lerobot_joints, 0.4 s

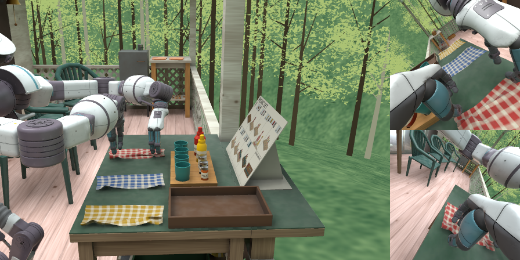R joints 125 10 -90 107 97 -53 -12, 503 287 63, 0 1 -100, -29 96 1, 34, tips 22 31 153, 30 85 155, 6 85 155. L joints 102 72 -62 106 110 -70 -46, 668 342 63, 0 0 -100, -28 96 0, 35, tips 21 -30 153, 30 -86 155, 6 -85 155. Torso joints 288. Base. Camera 1215 -1056 633, -24 92 -31, 97 26 1
{"right_j1.pos": 124.9, "right_j2.pos": 10.2, "right_j3.pos": -90.4, "right_j4.pos": 107.0, "right_j5.pos": 96.7, "right_j6.pos": -53.0, "right_j7.pos": -12.5, "right_grip.pos": 29, "right_thumb_x.pos": 21.6, "right_thumb_y.pos": 30.7, "right_thumb_z.pos": 153.3, "right_index_x.pos": 30.1, "right_index_y.pos": 85.3, "right_index_z.pos": 154.7, "right_middle_x.pos": 6.0, "right_middle_y.pos": 85.3, "right_middle_z.pos": 154.6, "left_j1.pos": 101.7, "left_j2.pos": 72.4, "left_j3.pos": -62.2, "left_j4.pos": 106.0, "left_j5.pos": 110.0, "left_j6.pos": -69.6, "left_j7.pos": -45.6, "left_grip.pos": 29, "left_thumb_x.pos": 21.2, "left_thumb_y.pos": -30.4, "left_thumb_z.pos": 153.1, "left_index_x.pos": 30.0, "left_index_y.pos": -85.6, "left_index_z.pos": 154.8, "left_middle_x.pos": 6.2, "left_middle_y.pos": -85.4, "left_middle_z.pos": 154.6, "t1.pos": 288.1, "forward.pos": 0.0, "left.pos": 0.0, "turn_left.pos": 0.0}

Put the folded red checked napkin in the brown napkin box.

{"right_j1.pos": 125.0, "right_j2.pos": 9.8, "right_j3.pos": -90.3, "right_j4.pos": 106.7, "right_j5.pos": 96.8, "right_j6.pos": -53.2, "right_j7.pos": -12.4, "right_grip.pos": 27, "right_thumb_x.pos": 21.6, "right_thumb_y.pos": 32.7, "right_thumb_z.pos": 153.3, "right_index_x.pos": 30.1, "right_index_y.pos": 85.1, "right_index_z.pos": 154.7, "right_middle_x.pos": 6.0, "right_middle_y.pos": 84.3, "right_middle_z.pos": 154.7, "left_j1.pos": 101.7, "left_j2.pos": 72.7, "left_j3.pos": -62.0, "left_j4.pos": 106.1, "left_j5.pos": 110.0, "left_j6.pos": -69.6, "left_j7.pos": -45.2, "left_grip.pos": 27, "left_thumb_x.pos": 21.2, "left_thumb_y.pos": -32.4, "left_thumb_z.pos": 153.1, "left_index_x.pos": 30.0, "left_index_y.pos": -83.6, "left_index_z.pos": 154.8, "left_middle_x.pos": 6.2, "left_middle_y.pos": -84.3, "left_middle_z.pos": 154.6, "t1.pos": 288.1, "forward.pos": 0.0, "left.pos": 0.0, "turn_left.pos": 0.0}
